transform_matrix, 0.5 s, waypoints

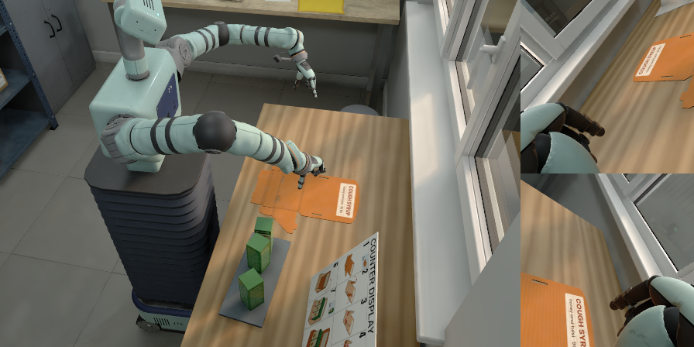R 537 -77 179, 7 7 -99, 71 70 10, 61, tips 13 -11 103, 13 89 104, 5 37 63. L 487 382 176, -3 -13 -99, -82 58 -5, 61, tips 13 10 103, 13 -89 104, 6 -37 62. Base. Camera 521 -1026 1161, -11 69 -71, 99 13 -2
right matrix: -0.699 0.711 0.074 0.537 0.715 0.695 0.073 -0.077 0.000 0.104 -0.995 0.179; gripper: 0.061; thumb: 0.013 -0.011 0.103; index: 0.013 0.089 0.104; middle: 0.005 0.037 0.063
left matrix: -0.577 -0.816 -0.028 0.487 -0.807 0.576 -0.130 0.382 0.123 -0.053 -0.991 0.176; gripper: 0.061; thumb: 0.013 0.010 0.103; index: 0.013 -0.089 0.104; middle: 0.006 -0.037 0.062
base: 0.000 0.000 0.000

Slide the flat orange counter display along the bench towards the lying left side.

right matrix: -0.699 0.711 0.073 0.537 0.715 0.695 0.074 -0.078 0.001 0.104 -0.995 0.179; thumb: 0.013 -0.010 0.103; index: 0.014 0.089 0.104
left matrix: -0.870 -0.491 0.050 0.529 -0.493 0.865 -0.092 0.289 0.001 -0.105 -0.995 0.098; index: 0.014 -0.089 0.104; middle: 0.005 -0.036 0.063
